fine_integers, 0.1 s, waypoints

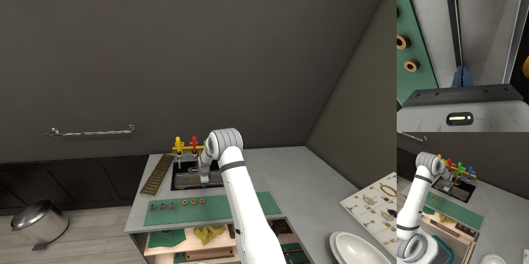R 589 203 20, 0 0 -100, 98 22 0, 2. Base. Camera 13 162 806, 84 11 -53, 13 -99 0
58881,20348,1958,-19646,-24504,-49,222,0,0,0

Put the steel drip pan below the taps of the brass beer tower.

58867,20335,1931,-19683,-24487,19,1323,-15,0,0
